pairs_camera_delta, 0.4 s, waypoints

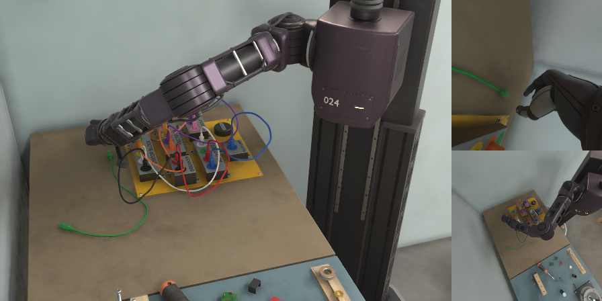R -310 -23 1468, 15 9 98, -99 -3 15, 13, tips 12 21 104, 13 57 105, 6 36 62, -8 34 55, -18 32 50. Base. Camera 829, -1 -84 -55

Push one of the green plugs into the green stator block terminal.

position x=+1 y=+28 z=+20 rotation rx=+0.0 ry=-1.0 rz=-0.8 grip=+1 thumb thumb_x=+0 thumb_y=-1 thumb_z=+0 index index_x=+0 index_y=+1 index_z=+0 middle middle_x=+0 middle_y=+0 middle_z=+0 little little_x=+0 little_y=+0 little_z=+0 | base forward=+0 left=+0 turn_left=+0.0
